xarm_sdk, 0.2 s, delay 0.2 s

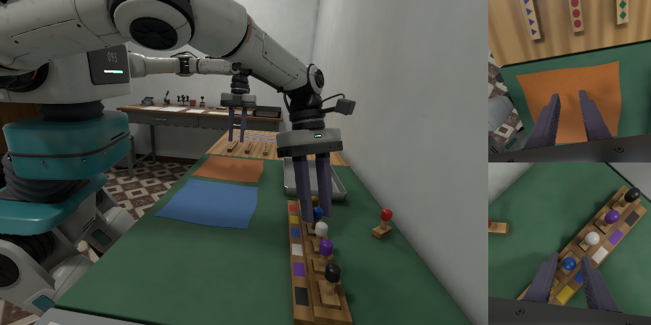R 609 -234 844, 14 -31 -94, -92 -40 0, 38. L 461 257 868, -4 -19 -98, 97 -22 0, 32. Base. Camera 425 -647 1094, 7 94 -34, 100 -6 5
right.set_servo_cartesian([608.7, -233.9, 843.9, -180.0, -20.0, -66.7])
right.set_gripper_position(255)
left.set_servo_cartesian([460.8, 256.8, 867.8, 179.9, 11.0, 77.0])
left.set_gripper_position(211)
base.move(0.0, 0.0, 0.0)

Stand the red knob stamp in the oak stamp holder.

right.set_servo_cartesian([611.4, -233.8, 863.1, -180.1, -20.4, -65.4])
left.set_servo_cartesian([461.1, 256.9, 867.7, 179.9, 11.0, 77.0])
base.move(-0.1, 0.0, 0.0)
